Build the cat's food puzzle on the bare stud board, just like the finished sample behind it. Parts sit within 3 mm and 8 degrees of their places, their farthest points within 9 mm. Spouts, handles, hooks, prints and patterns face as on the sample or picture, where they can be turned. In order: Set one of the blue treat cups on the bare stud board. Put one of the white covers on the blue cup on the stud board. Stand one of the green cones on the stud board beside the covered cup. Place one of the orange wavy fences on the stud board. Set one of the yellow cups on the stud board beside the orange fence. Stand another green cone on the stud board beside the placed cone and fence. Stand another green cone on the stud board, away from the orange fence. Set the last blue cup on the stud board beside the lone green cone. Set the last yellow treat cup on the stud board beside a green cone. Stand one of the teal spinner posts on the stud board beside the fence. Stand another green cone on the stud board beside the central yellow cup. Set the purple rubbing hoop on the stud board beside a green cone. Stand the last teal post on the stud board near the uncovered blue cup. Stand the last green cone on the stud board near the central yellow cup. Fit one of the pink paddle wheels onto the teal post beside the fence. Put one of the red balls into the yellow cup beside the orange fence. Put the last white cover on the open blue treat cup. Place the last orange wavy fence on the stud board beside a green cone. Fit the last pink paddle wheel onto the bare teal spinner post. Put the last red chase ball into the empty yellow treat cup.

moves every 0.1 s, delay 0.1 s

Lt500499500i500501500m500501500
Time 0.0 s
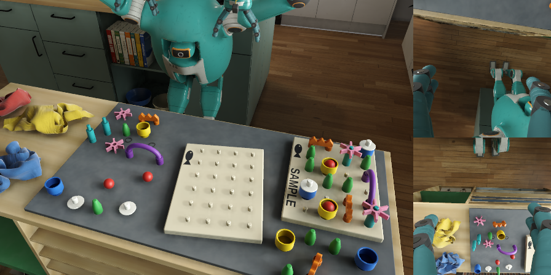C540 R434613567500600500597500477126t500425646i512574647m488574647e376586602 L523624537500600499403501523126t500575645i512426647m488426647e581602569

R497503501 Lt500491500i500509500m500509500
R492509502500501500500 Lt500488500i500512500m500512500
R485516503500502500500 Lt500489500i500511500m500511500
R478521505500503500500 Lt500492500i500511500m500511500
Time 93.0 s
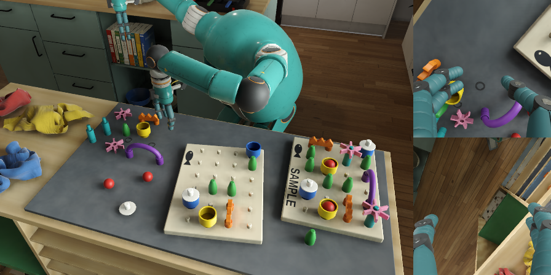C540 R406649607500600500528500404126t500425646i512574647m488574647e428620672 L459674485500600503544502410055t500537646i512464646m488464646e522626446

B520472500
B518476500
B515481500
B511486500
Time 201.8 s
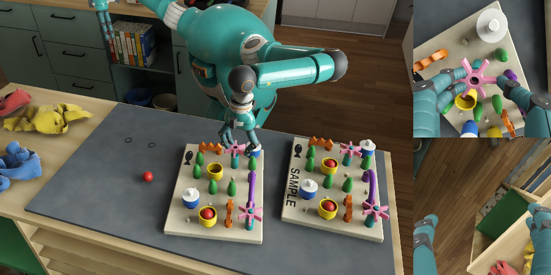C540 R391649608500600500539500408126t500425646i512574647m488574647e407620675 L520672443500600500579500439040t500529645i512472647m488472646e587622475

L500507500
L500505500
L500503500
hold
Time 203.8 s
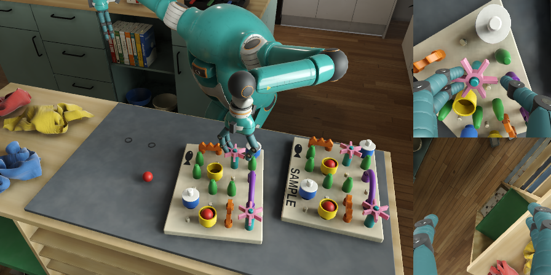C540 R391649608500600500539500408126t500425646i512574647m488574647e407620675 L520675443500600500579500439053t500535645i512466647m488466646e588622475

L495484500
L485481499
L474482497500501500500
L461489495500502500500
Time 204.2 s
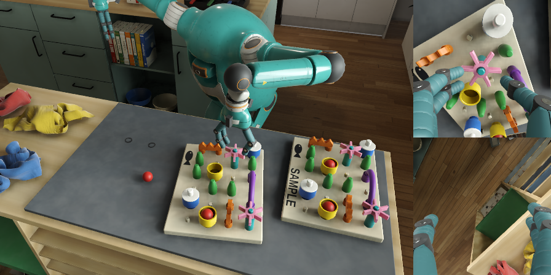C540 R391649609500600500539500408126t500425646i512574647m488574647e407620675 L515668443500600500579500439053t500535645i512466647m488466646e585623473

L452497494500502500500e456506478
L446503494500503500500e451505480
L445504494500503500500e449507483
L445506494500503500500
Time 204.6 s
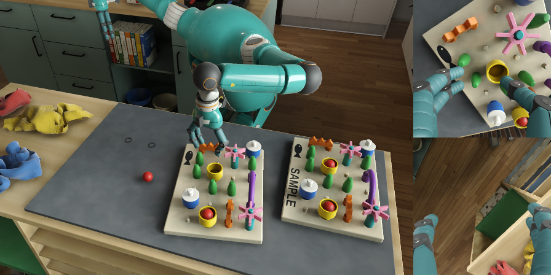C540 R391649608500600500539500408126t500425646i512574647m488574647e407620675 L491667440500600501577500436053t500535645i512466647m488466646e561627462

L444506494500503501500t500496500i500504500m500504500
L444506494500503501500t500495500i500505500m500505500
L446506494499502501500t500495500i500505500
L448507494499502501500t500499500i500501500m500501500
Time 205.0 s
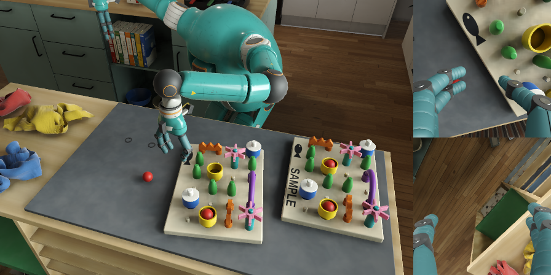C540 R391649608500600500539500408126t500425646i512574647m488574647e407620675 L467670438499600501574501433045t500531646i512470647m488470646e537630459

L454510495499503501500t500492498i500506498m500506499
L466515496t500498500i500502500m500503500
L478518497t500494499i500505499m500505499
L489516498t500502501i500499501m500500501
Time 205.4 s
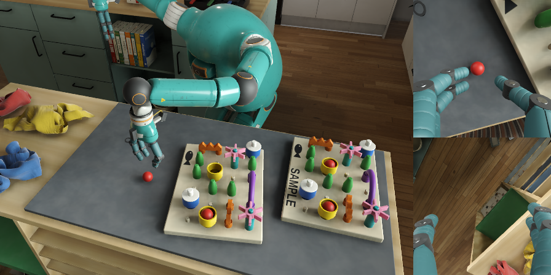C540 R391649608500600500539500408126t500425646i512574647m488574647e407620675 L452676436499600501572502431036t500527645i512473646m488473646e521633462

L496512499
L499506499500500500500
L500502500t500501500
hold
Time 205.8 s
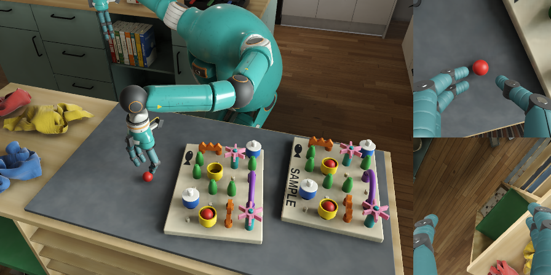C540 R391649608500600500539500408126t500425646i512574647m488574647e407620675 L451679436499600501572501431039t500529645i512472647m488473647e520635462

hold
L500505500
L499512501e502503499
L499518502500501500500e505505499
L499520502e505507499
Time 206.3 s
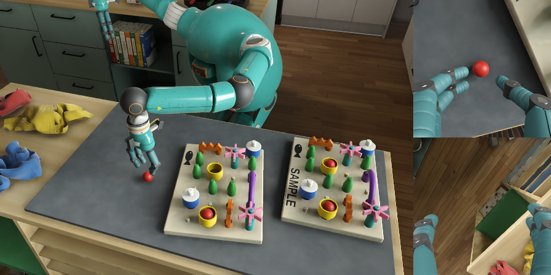C540 R391649608500600500539500408126t500425646i512574647m488574647e406621675 L450681436499600501572502431039t500529645i512472647m488473647e520636462

L500519501
L500518500t500496500i500505500m500505500
L500512500t500488500i500513500m500513500
L500507500t500488500m500513500
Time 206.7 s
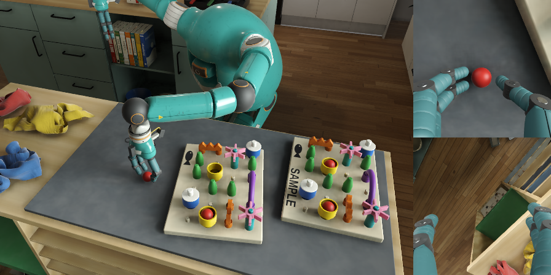C540 R391649608500600500539500408126t500425646i512574647m488574647e407620675 L450689436499600501572502430037t500528645i512473647m488474647e521639461

Lt500497500i500502499m500502499
L500502500t500496498i500502498m500504498
Lt500491495i500506497m500507496
Lt500488495i500508497m500510496
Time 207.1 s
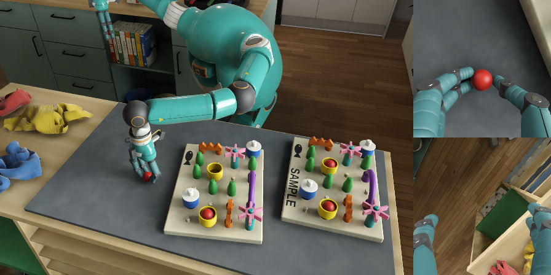C540 R391649608500600500539500408126t500425646i512574647m488574647e407620675 L450691437499600501572502430025t500522646i512480646m488480647e521640461

Lm500509497
Lt500488496i500509498m500510497
L500499500
L501493500
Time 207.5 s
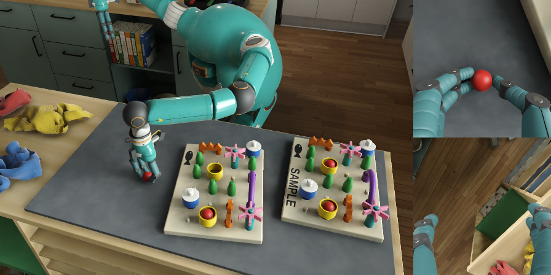C540 R391649608500600500539500408126t500425646i512574647m488574647e407620675 L450691437499600501572502430024t500521645i512481646m488480646e521640461

L502486500
L506478500
L512474499
L522472499
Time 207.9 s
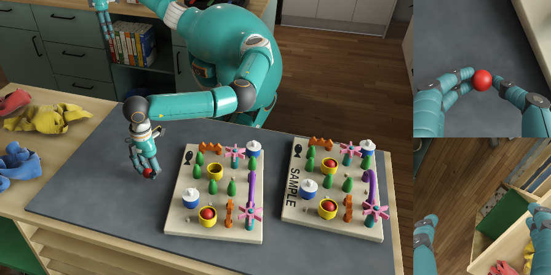C540 R391649608500600500539500408126t500425646i512574647m488574647e407620675 L452684437499600501572502430024t500521645i512481646m488480646e524636461

L531472498
L539476498
L544481498
L546486498
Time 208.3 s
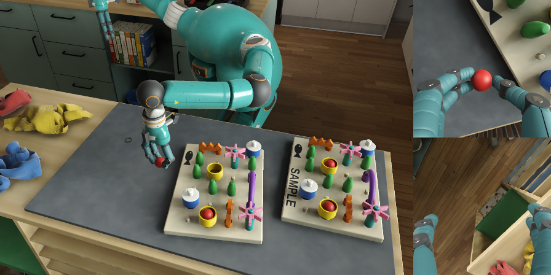C540 R391649608500600500539499408126t500425646i512574647m488574647e407620675 L466673436499600501572501430024t500521645i512481646m488480646e539632459

L547488497e543491502
L547490498501500500500e544491505
L547491498e542492507
L544494498e539493509
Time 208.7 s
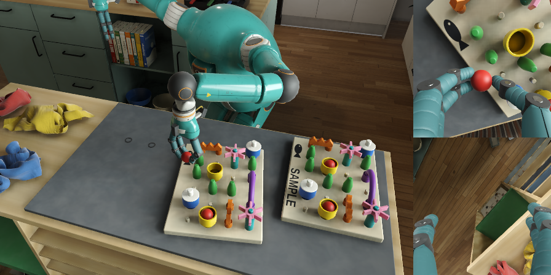C540 R391650608501600500539499408126t500425646i512574647m488574647e407620675 L484669435498600501572502430024t500521645i512481646m488480646e553629460

L538500498
L527507498
L516513499
L507512500
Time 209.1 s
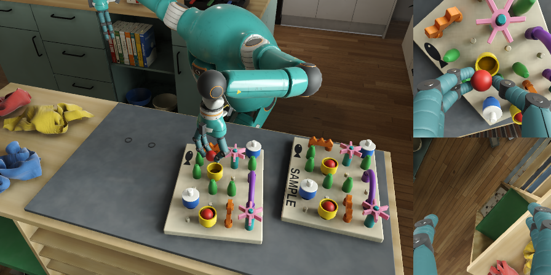C540 R391649608500600500539499408126t500425646i512574647m488574647e407620675 L501670434498600501572502430024t500521645i512481646m488480646e569627464

L503508500
hold
hold
hold
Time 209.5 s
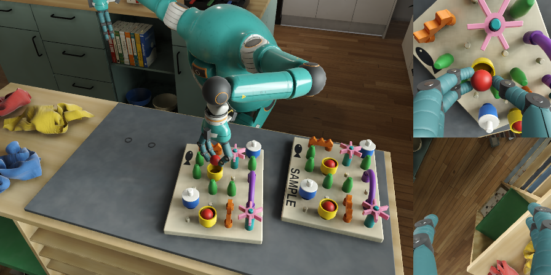C540 R391649608500600500539500408126t500425646i512574647m488574647e406620675 L502672434499600501572502430024t500521645i512481646m488480646e570627465

L499504499
L499508498
L499507498
L499504499
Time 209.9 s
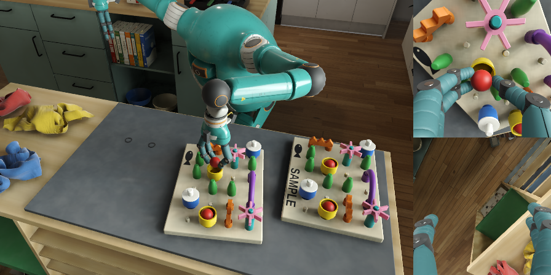C540 R391649608500600500539500408126t500425646i512574647m488574647e406620675 L502675433499600501572502430024t500521645i512481646m488480646e570628464

L500503500
L500504500
L500503500
L500502500
